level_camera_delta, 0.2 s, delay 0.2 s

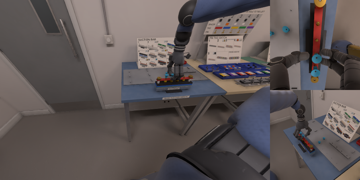R 260 335 558, 1 100 -2, 10 -3 -99, 31, tips 0 -28 159, 15 26 160, -15 26 160. Base. Camera 428, 0 63 78, 100 0 0

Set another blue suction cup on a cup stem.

R501480502500500500501t500500499i500500500m500500500
